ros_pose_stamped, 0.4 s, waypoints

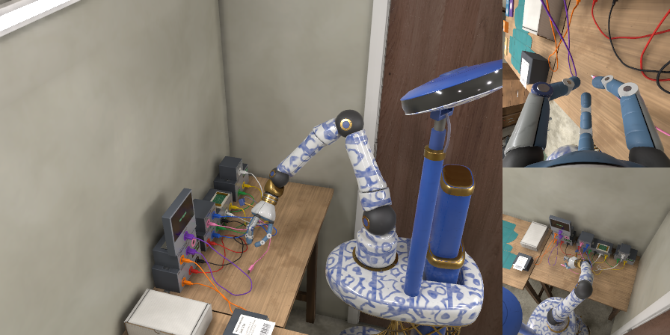R 497 50 950, 29 65 -71, -23 -67 -71, 22, tips 0 -19 147, 16 10 147, -17 9 147. Base. Camera 140 1453 2189, 20 -82 -54, -98 -21 -4
pose: {position: {x: 0.4971, y: 0.0502, z: 0.9496}, orientation: {x: -0.909, y: 0.166, z: -0.092, w: 0.372}}
gripper: {position: 0.0223}
thumb: {thumb_x: 0.0000, thumb_y: -0.0190, thumb_z: 0.1468}
index: {index_x: 0.0163, index_y: 0.0098, index_z: 0.1467}
middle: {middle_x: -0.0170, middle_y: 0.0094, middle_z: 0.1470}
base: {forward: 0.0000, left: 0.0000, turn_left: 0.000}

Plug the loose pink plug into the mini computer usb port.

pose: {position: {x: 0.4818, y: 0.0541, z: 0.9017}, orientation: {x: -0.902, y: 0.130, z: -0.060, w: 0.407}}
gripper: {position: 0.0222}
thumb: {thumb_x: 0.0000, thumb_y: -0.0194, thumb_z: 0.1466}
index: {index_x: 0.0165, index_y: 0.0099, index_z: 0.1469}
middle: {middle_x: -0.0167, middle_y: 0.0093, middle_z: 0.1469}
base: {forward: 0.0001, left: 0.0000, turn_left: 0.000}
